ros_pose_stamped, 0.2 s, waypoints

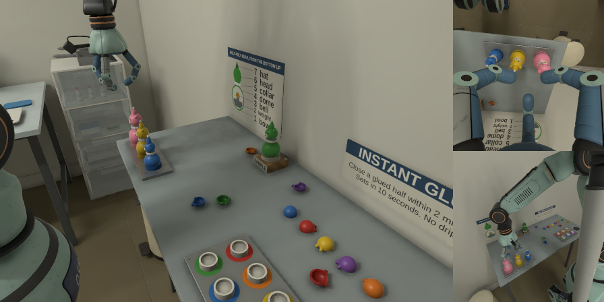R 235 353 1015, 0 0 -100, 42 91 0, 39, tips 0 -28 133, 24 14 132, -24 14 132. Base. Camera 145 -501 1239, 38 79 -47, 89 -45 -4
pose: {position: {x: 0.2353, y: 0.3530, z: 1.0154}, orientation: {x: 0.213, y: 0.977, z: -0.001, w: 0.001}}
gripper: {position: 0.0391}
thumb: {thumb_x: 0.0000, thumb_y: -0.0279, thumb_z: 0.1328}
index: {index_x: 0.0237, index_y: 0.0137, index_z: 0.1323}
middle: {middle_x: -0.0238, middle_y: 0.0135, middle_z: 0.1324}
base: {forward: 0.0000, left: 0.0000, turn_left: 0.000}

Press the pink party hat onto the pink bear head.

pose: {position: {x: 0.2329, y: 0.3498, z: 1.0184}, orientation: {x: 0.213, y: 0.977, z: -0.004, w: 0.000}}
thumb: {thumb_x: 0.0000, thumb_y: -0.0280, thumb_z: 0.1330}
index: {index_x: 0.0237, index_y: 0.0137, index_z: 0.1319}
middle: {middle_x: -0.0238, middle_y: 0.0137, middle_z: 0.1321}
